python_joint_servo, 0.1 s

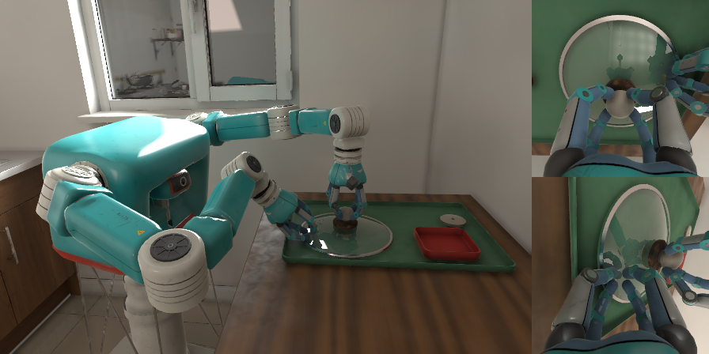R joints 80 41 -59 123 -133 83 -62, 492 -34 28, 59 33 -73, 77 -49 41, 13, tips 0 -14 124, 13 0 123, 0 13 123, -14 0 124. L joints 107 17 -68 46 -87 99 -71, 572 9 62, -1 1 -100, -55 -83 0, 33, tips 0 20 121, 21 0 122, 0 -27 122, -26 0 123. Torso joints 248. Base. Camera 640 -792 433, -29 90 -33, 95 30 -4
right.servo_j([1.394, 0.718, -1.023, 2.139, -2.314, 1.456, -1.085])
right.gripper.move(0.013)
right.move_thumb(0.000, -0.014, 0.124)
right.move_index(0.013, 0.000, 0.123)
right.move_middle(0.000, 0.013, 0.123)
right.move_ring(-0.014, 0.000, 0.124)
left.servo_j([1.872, 0.291, -1.194, 0.810, -1.519, 1.730, -1.239])
left.gripper.move(0.033)
left.move_thumb(0.000, 0.020, 0.121)
left.move_index(0.021, 0.000, 0.122)
left.move_middle(0.000, -0.027, 0.122)
left.move_ring(-0.026, 0.000, 0.123)
torso.move(0.248)
base.move(0.000, 0.000, 0.000)

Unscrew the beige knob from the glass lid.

right.servo_j([1.388, 0.715, -1.030, 2.134, -2.317, 1.453, -1.086])
right.gripper.move(0.018)
right.move_thumb(0.000, -0.018, 0.125)
right.move_ring(-0.026, 0.000, 0.128)
left.servo_j([1.879, 0.289, -1.205, 0.795, -1.512, 1.729, -0.728])
left.gripper.move(0.018)
left.move_thumb(0.000, 0.012, 0.117)
left.move_index(0.004, 0.000, 0.114)
left.move_middle(0.000, -0.009, 0.115)
left.move_ring(-0.005, 0.000, 0.114)
